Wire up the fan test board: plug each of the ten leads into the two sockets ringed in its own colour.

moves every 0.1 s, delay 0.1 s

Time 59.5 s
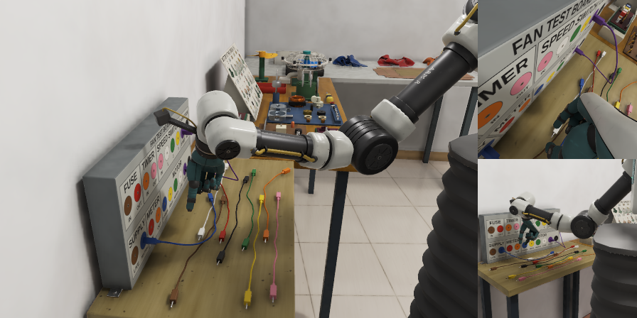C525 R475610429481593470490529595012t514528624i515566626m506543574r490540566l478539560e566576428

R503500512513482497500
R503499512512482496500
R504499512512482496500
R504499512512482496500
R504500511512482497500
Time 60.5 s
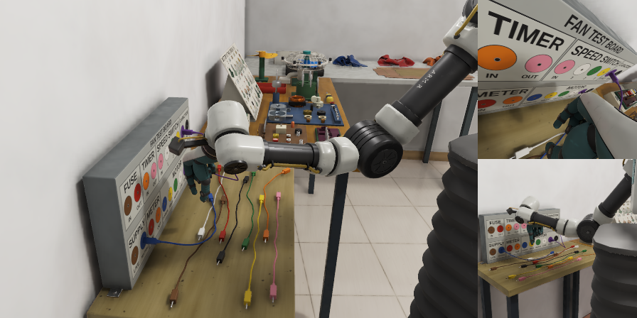C525 R478612442502600506438497578012t514528624i515566626m506543574r490540566l478539560e571580432

R503499511512482496500
R504500511512482496500
R504500512513483496500
R504500512513482496500
R503501511513482496500
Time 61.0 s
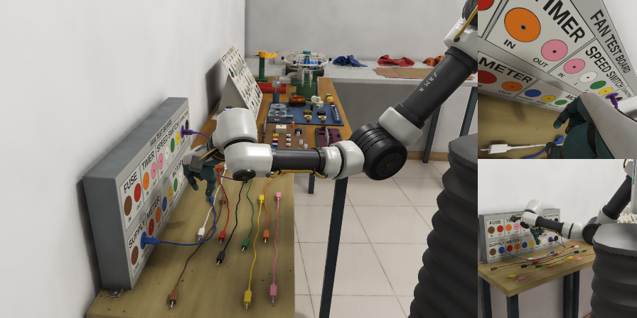C525 R480612449505596527418489556012t514528624i515566626m506543574r490540566l478539560e576583436

R503502511513482496500
R503501511513483496500
R504501511513483496500
R504501511513483495500
R504502511513482495500
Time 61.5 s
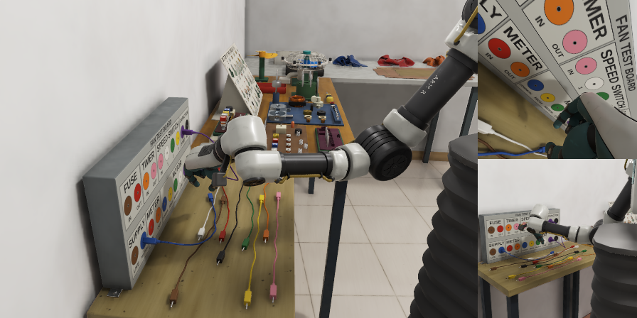C525 R481613455502588547405487527012t514528624i515566626m506543574r490540566l478539560e581586441

R504502512513482496500
R504503512512482496500
R504503512513483496500
R504503512513483496500
R505504513513483496500
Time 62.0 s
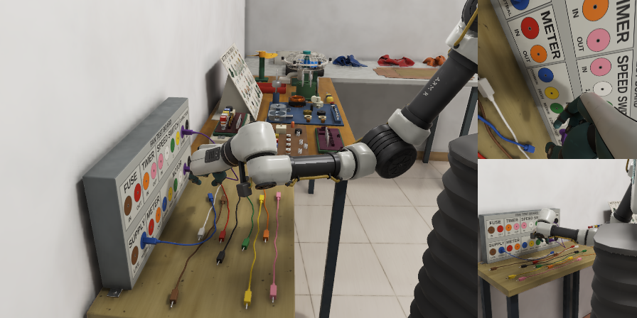C525 R482615461492576564400492497012t514528624i515566626m506543574r490540566l478539560e587588448

R505504514513482496500
R506506515513483496500
R506508516513484497500
R505513515508492499500
R503516513502499500500
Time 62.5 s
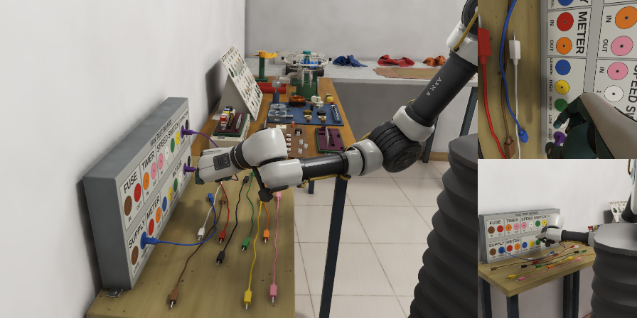C525 R483619469478564574404501471012t514528624i515566626m506543574r490540566l478539560e594589457

R501513508499503501500
hold
hold
hold
hold
R498508503500503500500
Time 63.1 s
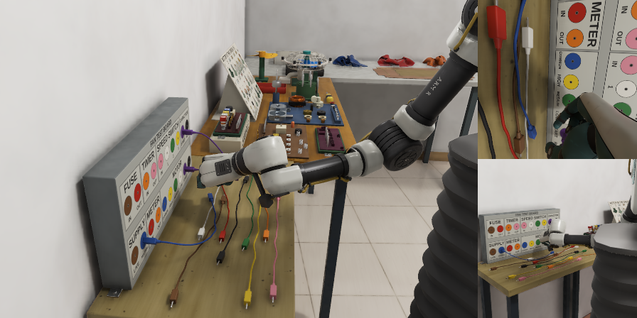C525 R484622471480564574404500474012t514528624i515566626m506543574r490540566l478539560e594589457

R496517507500505500500
R496521507
R498518504
R500514501
R501510499
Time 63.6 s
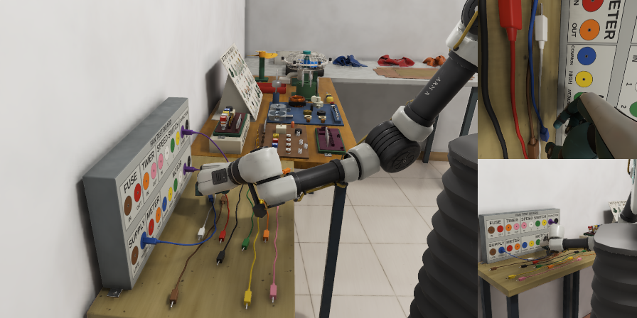C525 R482631473483564575402500478012t514528624i515566626m506543574r490540566l478539560e591589454

R501506499
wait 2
Rt501500501
hold
Rt500504500i500494500
R502497500t500505500
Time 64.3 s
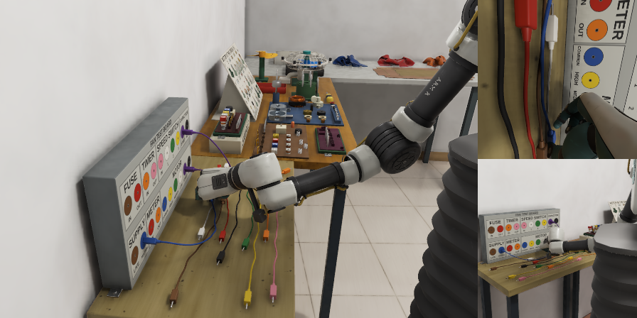C525 R482633473483564575402500478011t515528625i515566626m506543574r490540566l478539560e591589454

Rt500505500i500494500
R501498500t501505500i501494500
R500499499t501505500i501494500
Rt500505500i500497500
Rt501504499i501494499
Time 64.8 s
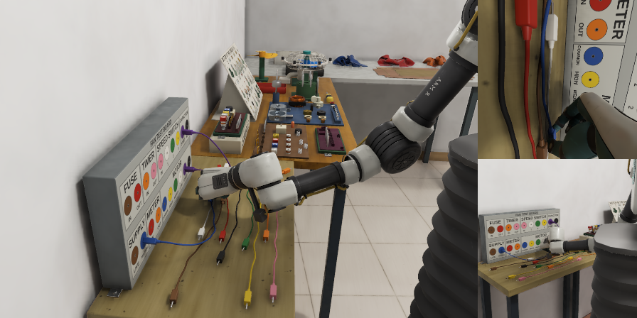C525 R482632473483564575402500478002t515534625i516558626m506543574r490540566l478539560e591589454

Rt501510497i502489497m500500498r500500498l501500498
Rt502514496i503485495m500500497r500500497
Rt501515496i502485495m500500497r500500497l501500497
R501498499m500500497r500500497
R501492499499498500500m500500497r500500497l501500498
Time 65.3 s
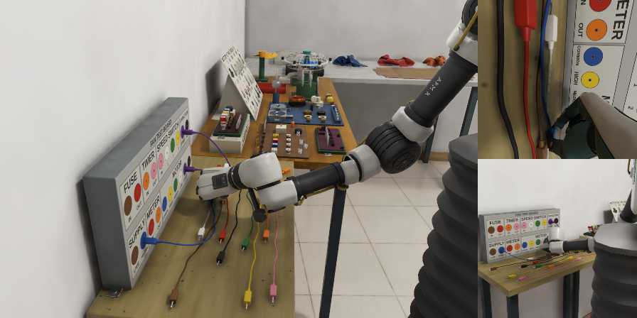C525 R482632473483564575402500478000t514535625i516557626m506543571r490540563l479539557e591589454

R502485498499496500500t502515495i503484494m500500497r500500497l500500498
R504478493499491500500
R507478487499487500500m500500497r500501497l500500498
R509483481499483500500
R509489477499481500500i502485495m500500497r500501498l500501498
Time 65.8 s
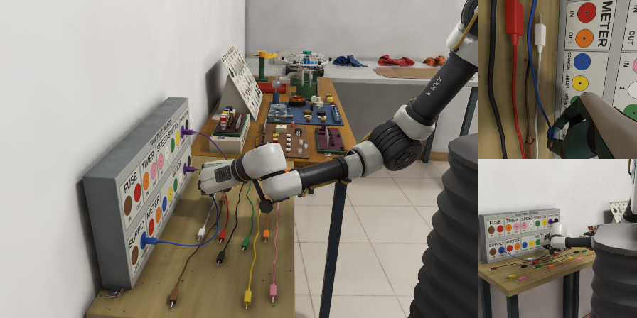C525 R483626470474565571406500466000t514535625i517556626m506544566r490541559l479540554e597589460

R506492477499479500500
R503493479499479500500
R501493482500479500500m500501498r499501499l500501499
R500494483500479499500
R499494483500479499500
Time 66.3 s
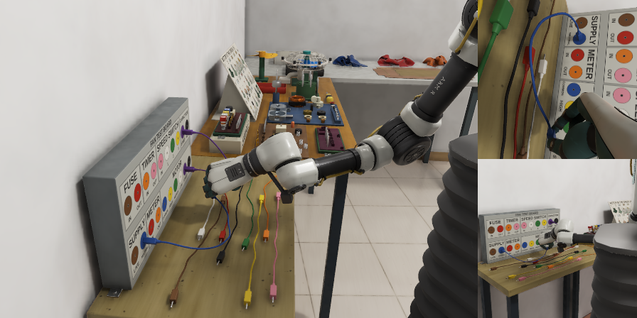C525 R484623460452566558422500437001t514535625i516556627m506544563r490542557l478541552e602588466

R499494483500479500500r500501499l500501499
R498495483501479500500
R497495484501479500500
R495495485501479500500
R493495485500479501500
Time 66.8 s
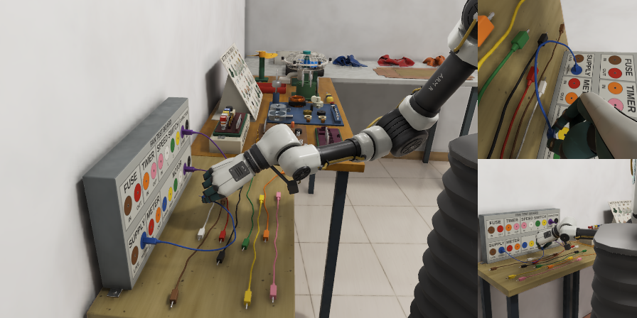C525 R482621452436566540448501415001t514535625i516556627m506545563r490543556l478542551e601584473

R490495484500479501500
R487495484500479501500
R481495487500481500500
R476496491500484500500
R476497494499489501500
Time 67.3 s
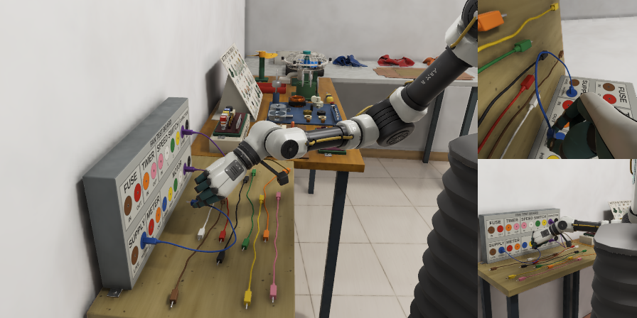C525 R475620445426565518478501403001t514535625i516556627m506545563r490543556l478542551e591579475

R481497497499493501500
R489498499499496501500
hold
R501498499
hold
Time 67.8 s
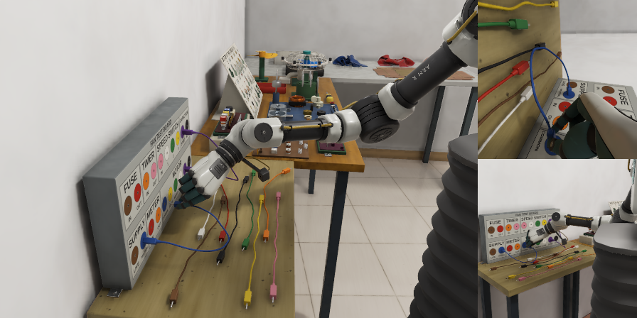C525 R468619444424564510487500401001t514535625i516556627m506545563r490543556l478542551e585578473

hold
hold
R497499499500500499500
R494499499500500498500
R493498499
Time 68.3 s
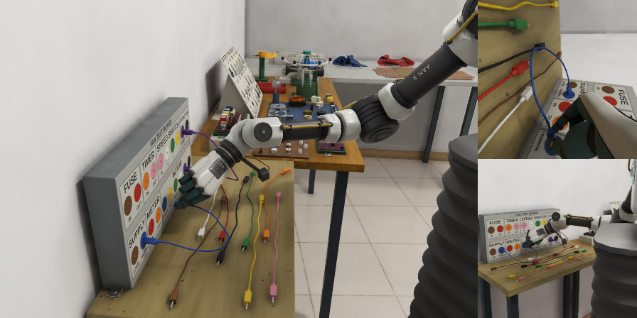C525 R467619444424565510487500401001t514535625i516556627m506545563r490543556l478542551e584577472

R494498499
R495498500
R495498500
R497498500
hold
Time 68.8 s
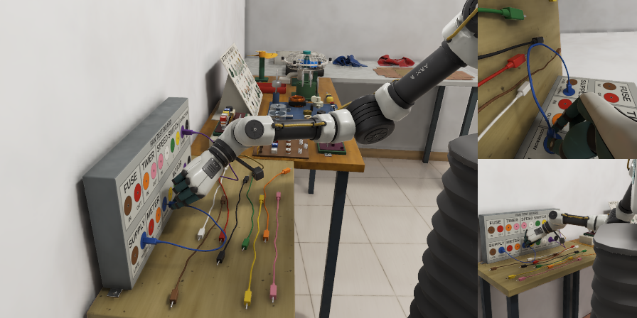C525 R465620444425565510487500401001t514535625i516556627m506545563r490543556l478542551e581577470

hold
hold
Rt502517494i503481492m500500501
R499498501500499500500t503526490i505472487r500500501l501499501
R497498502501497500500t504532486i506468483
R494498503501494500500r500501500
